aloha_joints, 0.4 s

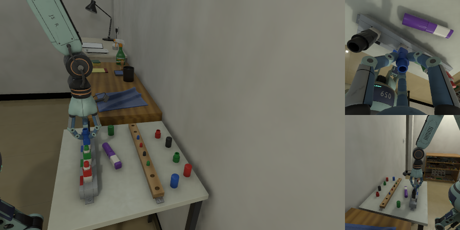R joints -7 19 133 -3 21 99, 338 42 99, 1 -1 -100, 2 -100 1, 20, tips 0 -18 146, 15 9 146, -16 8 146. Torso joints 289. Base. Camera 375 -611 519, 36 81 -46, 93 -35 11
[-0.123, 0.327, 2.313, -0.059, 0.375, 1.725, 0.14, 0.000, -0.018, 0.146, 0.015, 0.009, 0.146, -0.016, 0.008, 0.146, 0.289, 0.000, 0.000, 0.000]

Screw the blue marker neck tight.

[-0.124, 0.325, 2.319, -0.063, 0.367, 2.219, 0.03, 0.000, -0.001, 0.137, -0.008, -0.002, 0.132, 0.005, -0.006, 0.132, 0.289, 0.000, 0.000, 0.000]
